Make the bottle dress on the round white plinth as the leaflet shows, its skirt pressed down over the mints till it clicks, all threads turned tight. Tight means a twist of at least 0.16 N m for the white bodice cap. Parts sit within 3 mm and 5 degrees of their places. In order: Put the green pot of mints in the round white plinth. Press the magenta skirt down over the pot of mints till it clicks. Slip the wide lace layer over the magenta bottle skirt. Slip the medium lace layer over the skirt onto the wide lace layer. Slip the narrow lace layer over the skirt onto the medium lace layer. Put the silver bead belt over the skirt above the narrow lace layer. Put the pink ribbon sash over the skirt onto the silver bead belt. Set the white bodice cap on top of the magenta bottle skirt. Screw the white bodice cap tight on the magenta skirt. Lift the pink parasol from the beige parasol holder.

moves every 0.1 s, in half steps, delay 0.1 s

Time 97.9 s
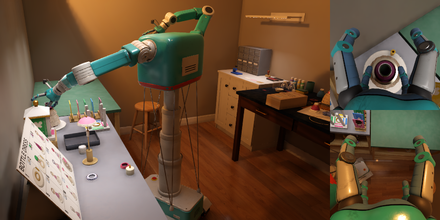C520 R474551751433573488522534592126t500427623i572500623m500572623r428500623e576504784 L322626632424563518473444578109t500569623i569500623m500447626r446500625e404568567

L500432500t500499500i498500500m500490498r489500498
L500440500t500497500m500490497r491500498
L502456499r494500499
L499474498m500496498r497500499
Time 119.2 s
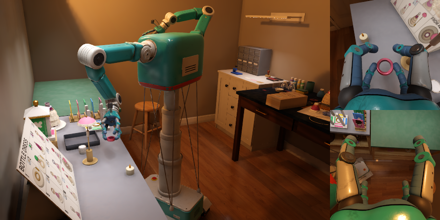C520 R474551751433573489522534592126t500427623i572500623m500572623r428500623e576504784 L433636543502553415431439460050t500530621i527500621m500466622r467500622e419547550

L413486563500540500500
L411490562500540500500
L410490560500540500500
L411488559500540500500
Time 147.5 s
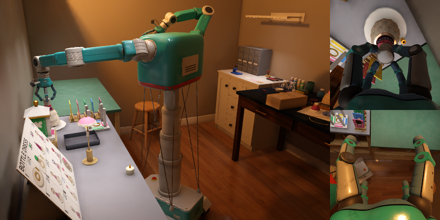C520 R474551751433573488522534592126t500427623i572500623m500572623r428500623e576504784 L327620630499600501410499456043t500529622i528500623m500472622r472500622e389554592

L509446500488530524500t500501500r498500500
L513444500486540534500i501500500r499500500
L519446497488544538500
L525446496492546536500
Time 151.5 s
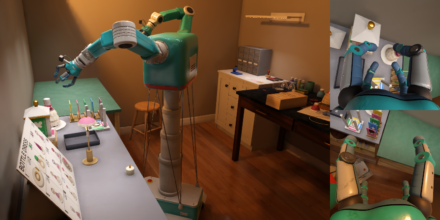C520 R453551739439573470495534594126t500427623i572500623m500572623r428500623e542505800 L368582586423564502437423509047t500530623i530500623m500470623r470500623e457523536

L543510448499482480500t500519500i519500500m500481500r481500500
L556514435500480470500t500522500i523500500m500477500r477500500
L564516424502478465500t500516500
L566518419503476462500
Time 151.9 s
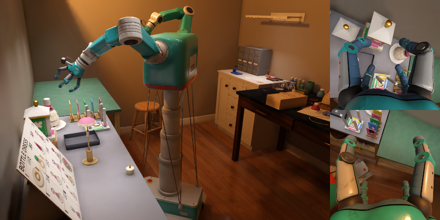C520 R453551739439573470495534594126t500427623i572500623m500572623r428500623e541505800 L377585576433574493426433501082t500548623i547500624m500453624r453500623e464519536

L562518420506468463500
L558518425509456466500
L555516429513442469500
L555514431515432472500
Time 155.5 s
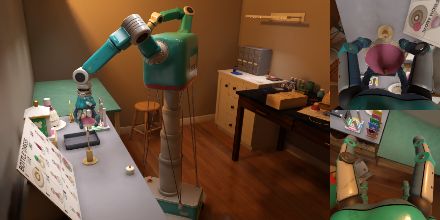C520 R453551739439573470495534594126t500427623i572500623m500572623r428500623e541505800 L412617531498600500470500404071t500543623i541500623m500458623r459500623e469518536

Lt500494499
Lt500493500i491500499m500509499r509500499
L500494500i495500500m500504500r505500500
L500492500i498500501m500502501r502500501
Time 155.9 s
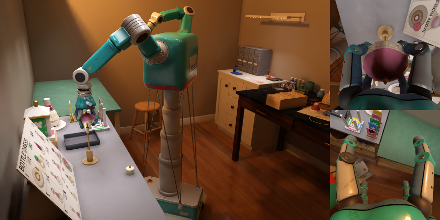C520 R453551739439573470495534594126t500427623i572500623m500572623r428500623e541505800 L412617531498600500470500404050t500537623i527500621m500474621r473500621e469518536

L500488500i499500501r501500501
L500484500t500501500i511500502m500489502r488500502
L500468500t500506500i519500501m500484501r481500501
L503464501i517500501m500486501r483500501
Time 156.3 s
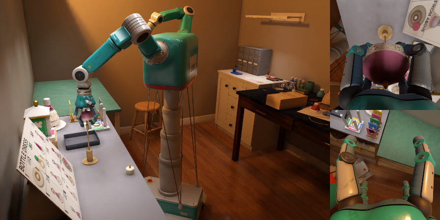C520 R453551739439573470495534594126t500427623i572500623m500572623r428500623e541505800 L412614531498600500470500404051t500535623i530500623m500471623r470500623e471516536

L503476501i508500500r492500500
Li501500500r499500500
hold
L500498500
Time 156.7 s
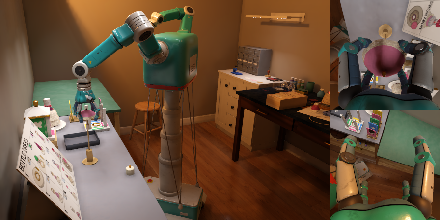C520 R453551739439573470495534594126t500427623i572500623m500572623r428500623e541505800 L412610531498600500470500404067t500540623i542500623m500460623r458500623e472515536

hold
L502496499
L500480500
L500458500
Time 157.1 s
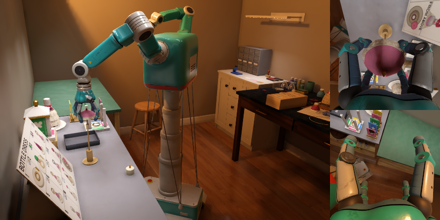C520 R453551739439573470495534594126t500427623i572500623m500572623r428500623e541505800 L412610531498600500470500404067t500540623i541500623m500460623r459500623e472515536

L501436502
L499424503
L492426515500506500500
L482436534500512500500
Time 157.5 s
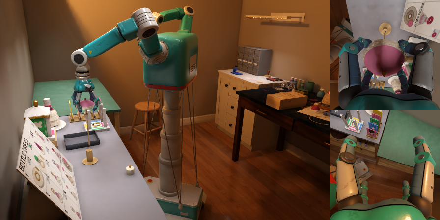C520 R453551739439573470495534594126t500427623i572500623m500572623r428500623e541505800 L412596532498600500470499405067t500540623i541500623m500460623r459500623e477512538

L468452559500520500500
L456470577500526500500
L452490586500528500500
L451506588502528499500
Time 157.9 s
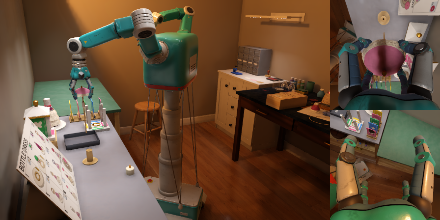C520 R453551739439573470495534594126t500427623i572500623m500572623r428500623e541505800 L404588545498600500455499411067t500540623i541500623m500460623r459500623e475512537

L451520588502526499500
L452528586500524500500
L455532579500526500500
L459530573500526500500
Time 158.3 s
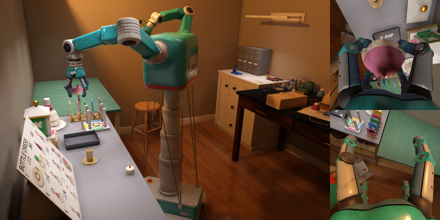C520 R453551739439573470495534594126t500427623i572500623m500572623r428500623e542505800 L394592564499600500439500421067t500540623i541500623m500460623r459500623e461520536

L469524557501520502500
L478516541501514502500
L489508522501508502500
hold
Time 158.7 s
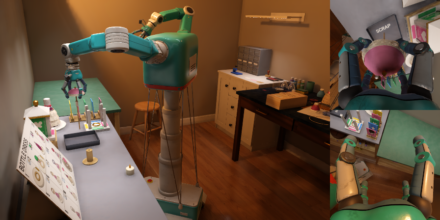C520 R453551739439573470495534594126t500427623i572500623m500572623r428500623e542505800 L388597575498600501428500430067t500540623i541500623m500460623r459500623e449528537

hold
hold
hold
hold
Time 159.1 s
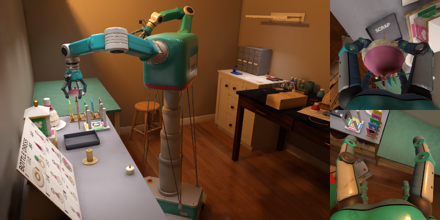C520 R453551739439573470495534594126t500427623i572500623m500572623r428500623e542505800 L388598576498600501428499430067t500540623i541500623m500460623r459500623e449529538

B500500499
B500500497
B499500493
B499500489
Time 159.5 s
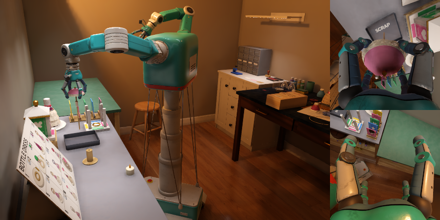C520 R453551739439573470495534594126t500427623i572500623m500572623r428500623e542505800 L387598576498600501428499431067t500540623i541500623m500460623r459500623e449529538

B499500487
B499499485
B499499484
B499498483
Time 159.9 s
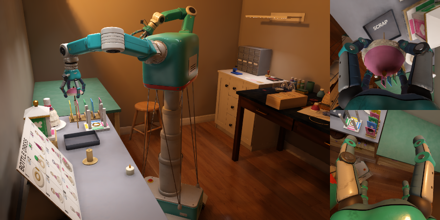C520 R456551740438573472498534594126t500427623i572500623m500572623r428500623e546505798 L385598580498600501426499433067t500540623i541500623m500460623r459500623e445529539

B499498482
B499497481
B499497481
B498496482
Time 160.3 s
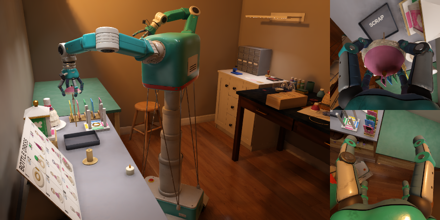C520 R459551742437573475503534594126t500427623i572500623m500572623r428500623e552505796 L380598585498600501422499437067t500540623i541500623m500460623r459500623e439529542

B498495482
B499495483
B499494485
B499494488
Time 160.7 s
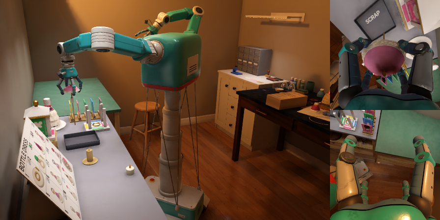C520 R463551744436573478507534594126t500427623i572500623m500572623r428500623e558505793 L377598591498600501420499440067t500540623i541500623m500460623r459500623e433529545

B499493489
B499493493
B499493496
B499492495
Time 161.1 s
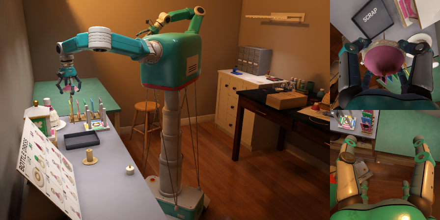C520 R465551745435573480509534594126t500427623i572500623m500572623r428500623e562505791 L375598593498600501418499442067t500540623i541500623m500460623r459500623e430529546

B499492492
B499492491
B499492494
B500491496
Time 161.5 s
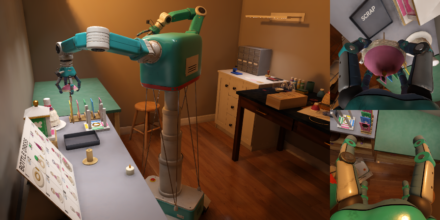C520 R466551745435573481511534593126t500427623i572500623m500572623r428500623e564505790 L374598596498600501417499444067t500540623i541500623m500460623r459500623e428529547

B501491495
B501491494
B501491492
B502490489
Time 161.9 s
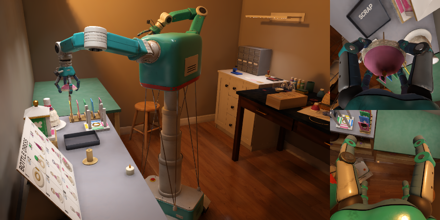C520 R466551747435573482513534593126t500427623i572500623m500572623r428500623e565505789 L372598599499600501416500445067t500540623i541500623m500460623r459500623e425529549

B503490487
B503489488
L498498501 B503489488
B503489486
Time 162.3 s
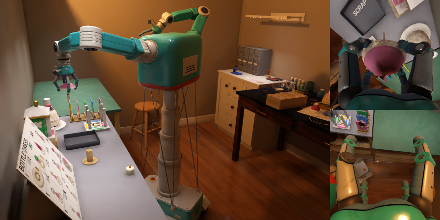C520 R469551749434573485517534593126t500427623i572500623m500572623r428500623e569505787 L367598605499600501414499449067t500540623i541500623m500460623r459500623e419529553

B503488485
B503487485
B503487485
B503486487
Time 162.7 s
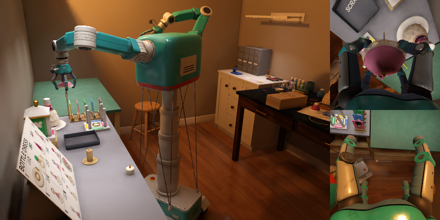C520 R471551751433573488521534592126t500427623i572500623m500572623r428500623e573505785 L363598613499600502411499453067t500540623i541500623m500460623r459500623e411529558

B502486488
B501485491
B500485491
B500485492
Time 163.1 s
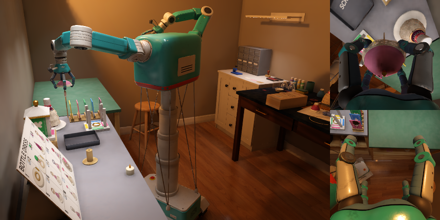C520 R472551753433573490524534591126t500427623i572500623m500572623r428500623e575505783 L359598618499600502410499456067t500540623i541500623m500460623r459500623e406529562

B499484493
hold
B499484495
B500484492
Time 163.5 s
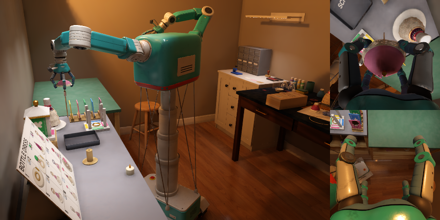C520 R472551753433573491525534591126t500427623i572500623m500572623r428500623e576505783 L359598619499600502410499457067t500540623i541500623m500460623r459500623e404529564

B500484491
B501483490
B502483487
L503496501 B502482489
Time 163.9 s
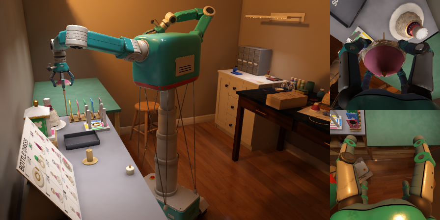C520 R475551755432573494529534590126t500427623i572500623m500572623r428500623e579505781 L355598626499600502408499461067t500540623i541500623m500460623r459500623e400529568

B502482489
B502481487
R504496498 B502481487
B501480488
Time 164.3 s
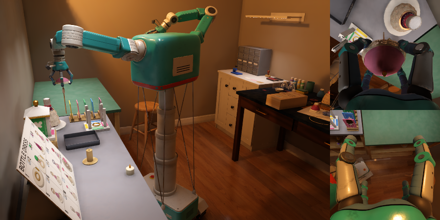C520 R476551757432573497533534588126t500427623i572500623m500572623r428500623e582505778 L351598634499600502406500465067t500540623i541500623m500460623r459500623e393529574

B501480489
B500479489
B500479492
B499478494
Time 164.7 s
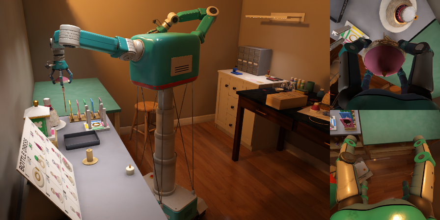C520 R478551759432573499535534587126t500427623i572500623m500572623r428500623e584505776 L349598639499600502405499468067t500540623i541500623m500460623r459500623e388529578

L502498499
hold
hold
hold
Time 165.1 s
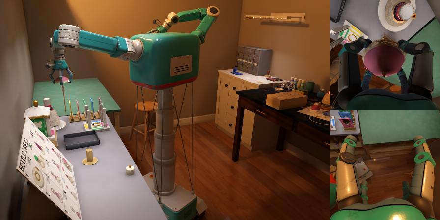C520 R478551759432573499536534587126t500427623i572500623m500572623r428500623e585505776 L349597641499600502405499469067t500540623i541500623m500460623r459500623e387529580

hold
B500500500
hold
hold
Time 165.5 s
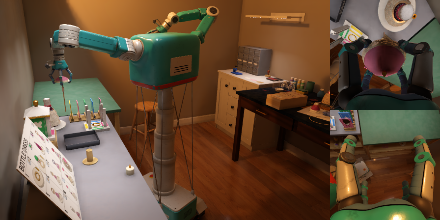C520 R477551760432573499535534587126t500427623i572500623m500572623r428500623e584505776 L349597640499600502405499468067t500540623i541500623m500460623r459500623e387529580

R504498498 L499498503
R507496496 L501496502
R504498500 L502496504
R501498502500502500500 L499498503500502500500
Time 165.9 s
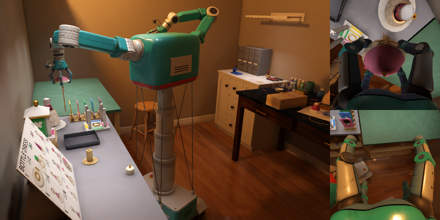C520 R478551759432573499535534587126t500427623i572500623m500572623r428500623e584505776 L349597640499600502405499468067t500540623i541500623m500460623r459500623e387529580

hold
L503498496500500500500
R501498497500498500500 L503496494
L502498495
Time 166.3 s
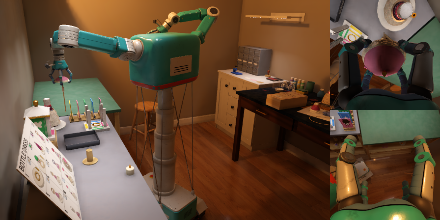C520 R479551759432573500537534587126t500427623i572500623m500572623r428500623e585505776 L348598641499600502405500469067t500540623i541500623m500460623r459500623e386529580

R496498500 L501498497500498500500
hold
hold
L500496500500498500500
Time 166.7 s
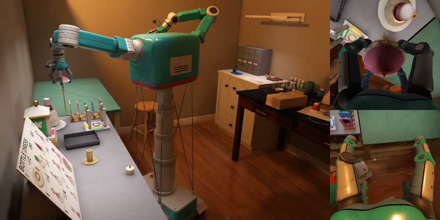C520 R478551759432573499536534587126t500427623i572500623m500572623r428500623e584505775 L349598641499600502405500468067t500540623i541500623m500460623r459500623e387529580

L490496507500484500500
L479496515500470500500
L473496518500462500500
L472496516500460500500
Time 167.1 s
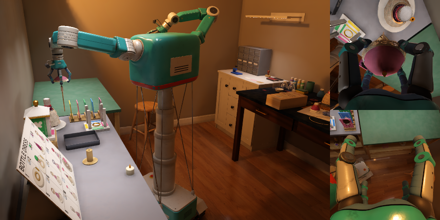C520 R478551759432573499536534587126t500427623i572500623m500572623r428500623e585505775 L346597643499600502411500455067t500540623i541500623m500460623r459500623e385530581

L474496516500460500500
L474496516500460500500
R502498499 L475498513500460500500
L475500513500460500500
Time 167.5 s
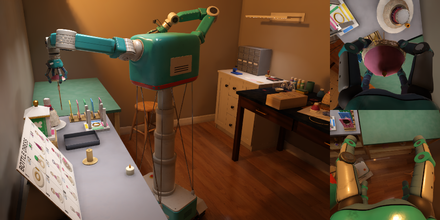C520 R478551759432573499536534587126t500427623i572500623m500572623r428500623e585505775 L340597646499600502428501430067t500540623i541500623m500460623r459500623e381534585

L475500513500460500500
L474500511500462500500
L473502509500462500500
L472504508501460502500
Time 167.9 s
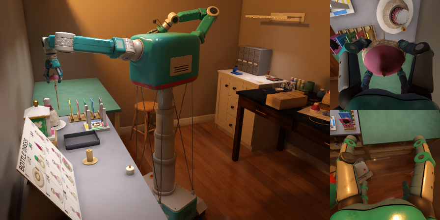C520 R478551759432573499536534587126t500427623i572500623m500572623r428500623e585505776 L334597649499600502452501412067t500540623i541500623m500460623r459500623e378537590

L469506505500460500500
L466508504500462500500
L464512500498462501500
L462516497498460501500
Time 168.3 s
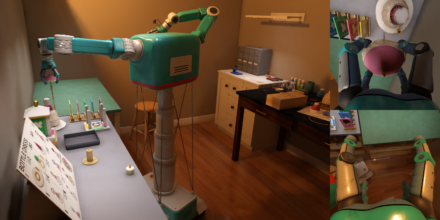C520 R478551759432573499536534587126t500427623i572500623m500572623r428500623e585505775 L327599650499600502479502402067t500540623i541500623m500460623r459500623e375540594

L461516493500460500500
L460518489500460500500
L464518487501464502500e491510518
L469518487501468502500e491506518
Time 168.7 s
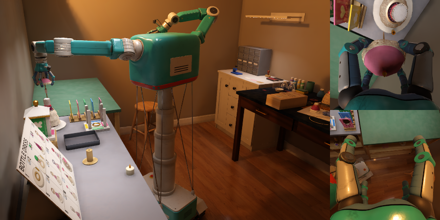C520 R478551759432573499536534587126t500427623i572500623m500572623r428500623e585505775 L318604649500600501509501400067t500540623i541500623m500460623r459500623e373544599

L482508491500482500500
L495502496500494500500
L502498499
hold
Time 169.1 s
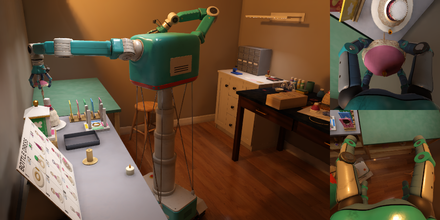C520 R478551759432573499536534587126t500427623i572500623m500572623r428500623e585505775 L315606647499600502521502402067t500540623i541500623m500460623r459500623e372545601

hold
hold
L494498492
L487498484
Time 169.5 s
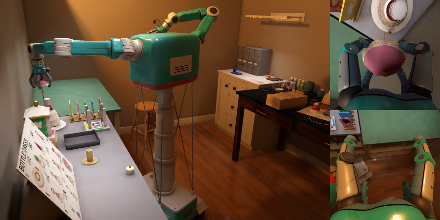C520 R478551759432573499536534587126t500427623i572500623m500572623r428500623e585505775 L315606647499600502520502402067t500540623i541500623m500460623r459500623e372545601

L485498479
L485500479
L484500481
L487498484
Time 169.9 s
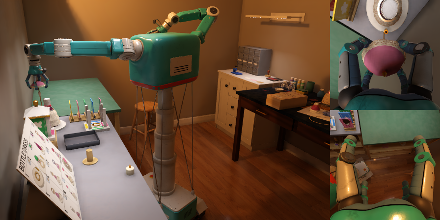C520 R478551759432573499536534587126t500427623i572500623m500572623r428500623e585505775 L311606643499600502520502402067t500540623i541500623m500460623r459500623e371545601

L493500490
L497502495
L499506498
L500506500
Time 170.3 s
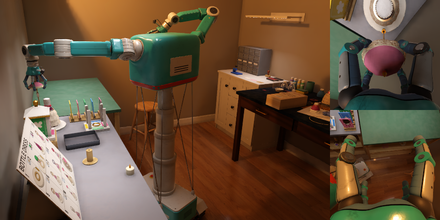C520 R478551759432573499536534587126t500427623i572500623m500572623r428500623e585505775 L310607641499600502520502402067t500540623i541500623m500460623r459500623e371546602

L500508500
L502508499
L502510499
L502512499
